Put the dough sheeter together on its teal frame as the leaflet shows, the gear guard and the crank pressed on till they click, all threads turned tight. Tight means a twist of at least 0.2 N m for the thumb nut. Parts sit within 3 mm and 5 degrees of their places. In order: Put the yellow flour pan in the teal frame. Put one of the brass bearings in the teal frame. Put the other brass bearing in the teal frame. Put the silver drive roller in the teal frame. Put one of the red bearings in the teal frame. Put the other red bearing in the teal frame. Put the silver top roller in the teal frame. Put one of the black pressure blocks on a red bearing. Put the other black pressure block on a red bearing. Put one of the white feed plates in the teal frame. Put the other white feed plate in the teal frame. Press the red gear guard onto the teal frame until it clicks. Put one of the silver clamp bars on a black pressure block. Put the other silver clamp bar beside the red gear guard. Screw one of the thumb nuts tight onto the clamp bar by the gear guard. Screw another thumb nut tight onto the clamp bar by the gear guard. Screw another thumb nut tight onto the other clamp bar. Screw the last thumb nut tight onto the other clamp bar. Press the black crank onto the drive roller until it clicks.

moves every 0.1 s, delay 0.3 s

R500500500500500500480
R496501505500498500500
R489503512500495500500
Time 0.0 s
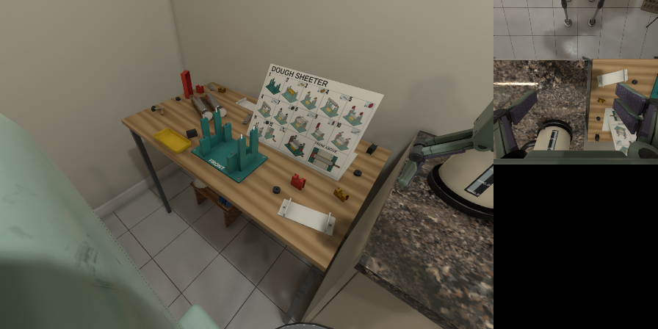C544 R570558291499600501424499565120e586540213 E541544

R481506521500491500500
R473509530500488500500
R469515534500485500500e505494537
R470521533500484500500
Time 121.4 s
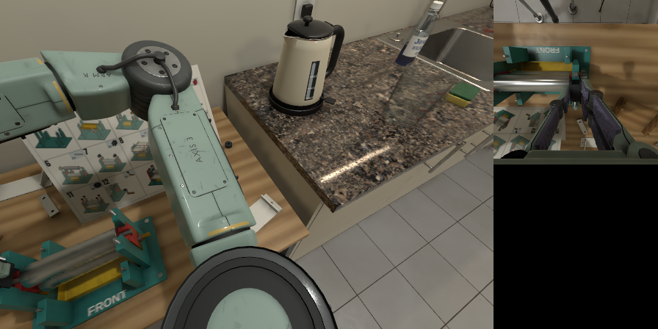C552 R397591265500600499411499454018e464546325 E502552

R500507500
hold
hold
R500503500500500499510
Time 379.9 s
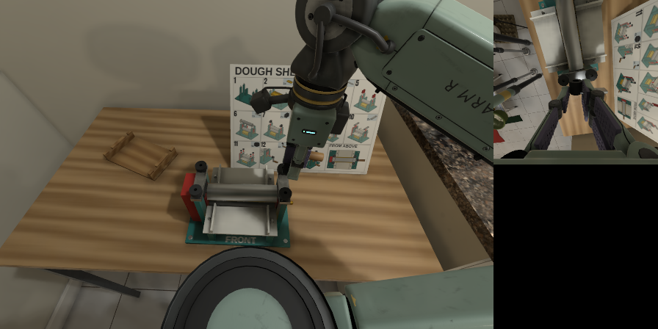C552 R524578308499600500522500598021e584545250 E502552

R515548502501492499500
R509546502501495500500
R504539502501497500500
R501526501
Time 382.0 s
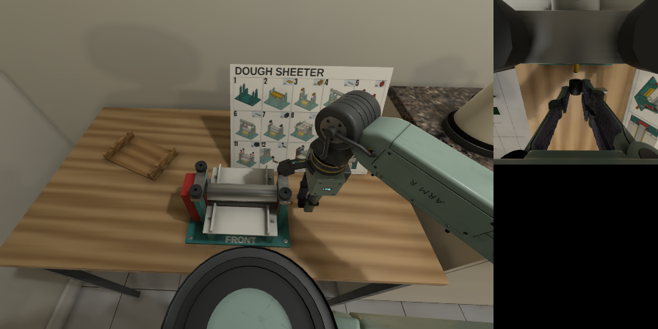C552 R534613309499600500504500600021e587561237 E502552

R495500501
R497500500
hold
hold
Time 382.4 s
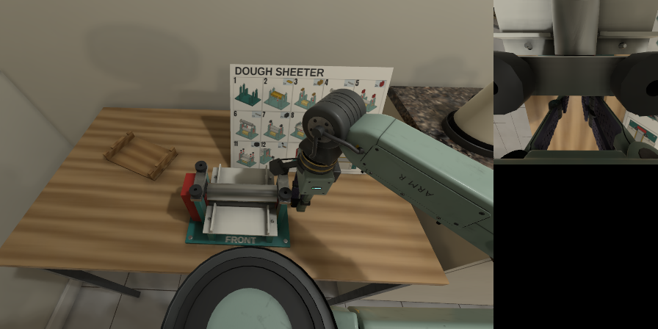C552 R530613310500600500504500600021e587560240 E502552

hold
R496500500
R492500500
R490500501
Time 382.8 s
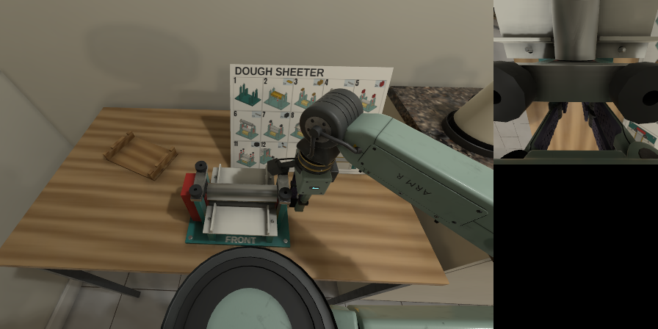C552 R530613310499600500504500600021e587560241 E502552

R492500501
R494500500
R496500500
R502500500
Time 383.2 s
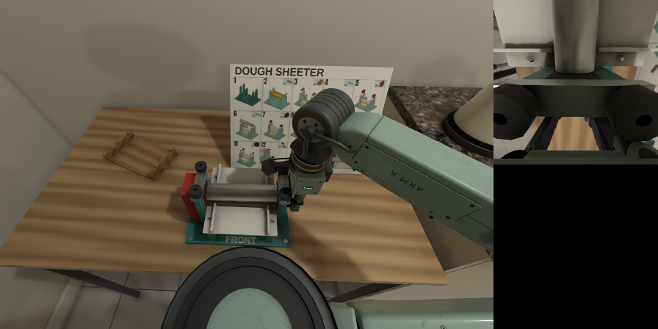C552 R527613310500600499504501600021e587559243 E502552

R507500500
R507500499
R504500500
R503500500500500500500
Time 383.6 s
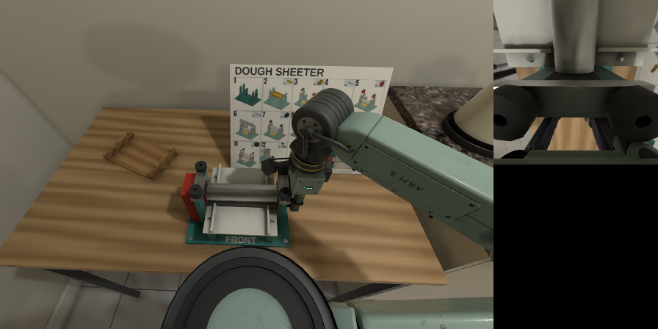C552 R527613310500600499504501600021e588559243 E502552

hold
hold
R500500500
R498500500500500499513
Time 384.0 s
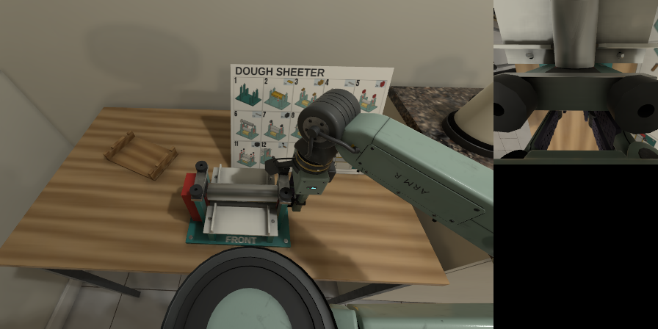C552 R528613310498600500504501600021e588560242 E502552

R497500500
hold
hold
R500498500
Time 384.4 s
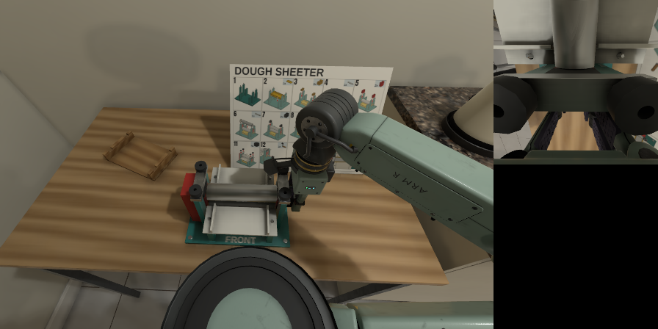C552 R527613310499600499504501600024e587560242 E502552

R500489500
R502481502500500501500
R509481509501500506500
R517488517501500512500
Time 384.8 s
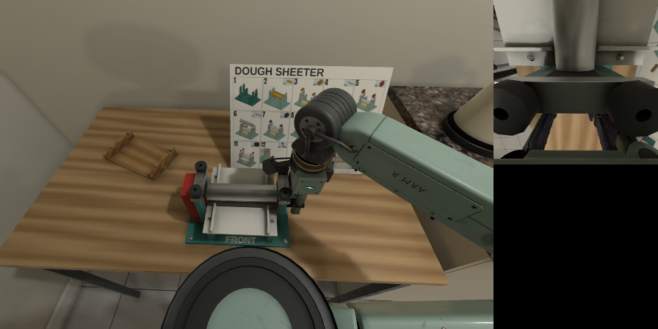C552 R527612310499600499504501600034e587559243 E502552

R520496520500500515500
R518502518500500514500
R513503513500500510500
R509503509501500506500
